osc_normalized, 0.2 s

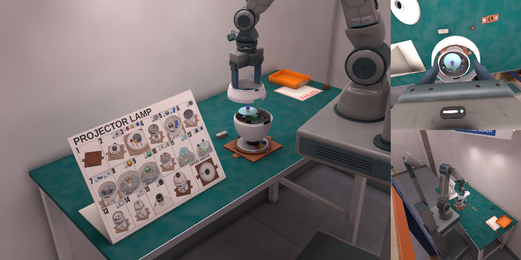R 419 100 225, 0 0 -100, -27 -96 0, 85. Base. Camera -319 1230 790, 58 -66 -48, -77 -63 -5

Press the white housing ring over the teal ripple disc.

[-0.181, 0.098, -0.044, -0.001, -0.011, 0.189, -0.71, 0.000, 0.000, 0.000]
